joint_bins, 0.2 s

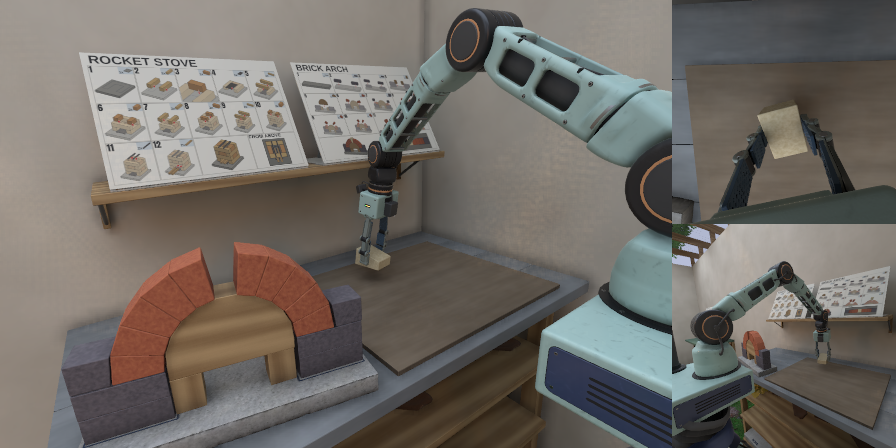R joints 6 52 -1 78 6 42 -24, 668 -55 865, 16 4 -99, 24 -97 0, 55. Torso joints 366. Base. Camera -68 524 1222, 81 -51 -27, -54 -84 -5

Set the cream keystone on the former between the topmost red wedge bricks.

130 104 140 166 123 115 104 85 128 128 128 128
